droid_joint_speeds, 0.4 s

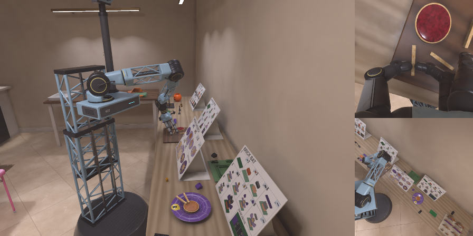R joints -49 81 48 105 70 -53 18, 134 649 23, 18 18 -97, 82 -58 4, 3, tips 0 -16 158, 30 114 166, 0 11 160, -30 119 162. Torso joints 720. Base. Camera 1153 -838 792, -50 80 -34, 85 53 -2

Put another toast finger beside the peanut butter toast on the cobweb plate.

[0.05, -0.09, 0.08, 0.08, 0.06, -0.04, -0.03, 1.00, 0.000, 0.000, 0.000, 0.000, -0.022, 0.012, 0.000, 0.000, 0.000, 0.000, -0.022, 0.015, 0.000, 0.000, 0.000, 0.000]
